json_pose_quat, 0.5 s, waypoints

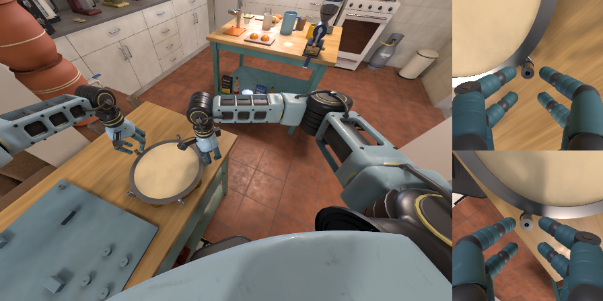R 445 -54 69, 0 0 -100, 97 24 0, 26, tips 18 -21 131, 19 21 131, -19 21 131, -19 -20 131. L 575 213 70, 0 0 -100, -3 100 0, 26, tips 19 21 131, 19 -21 131, -19 -20 131, -19 21 131. Base. Head -18 54. Camera 124 -21 549, 55 -18 -82, -30 -95 0
{"right": {"position": [0.445, -0.054, 0.069], "rotation": [0.000, -0.618, -0.787, 0.001], "gripper": 0.026, "thumb": [0.018, -0.021, 0.131], "index": [0.019, 0.021, 0.131], "middle": [-0.019, 0.021, 0.131], "ring": [-0.019, -0.020, 0.131]}, "left": {"position": [0.575, 0.213, 0.070], "rotation": [0.000, -0.015, 1.000, -0.001], "gripper": 0.026, "thumb": [0.019, 0.021, 0.131], "index": [0.019, -0.021, 0.131], "middle": [-0.019, -0.020, 0.131], "ring": [-0.019, 0.021, 0.131]}, "base": [0.000, 0.000, 0.000], "head": [-0.307, 0.951]}

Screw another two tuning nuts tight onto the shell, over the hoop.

{"right": {"position": [0.456, -0.048, 0.070], "rotation": [0.001, -0.344, -0.939, 0.001], "middle": [-0.019, 0.020, 0.131]}, "left": {"position": [0.572, 0.224, 0.070], "rotation": [-0.001, -0.329, 0.944, -0.001]}}
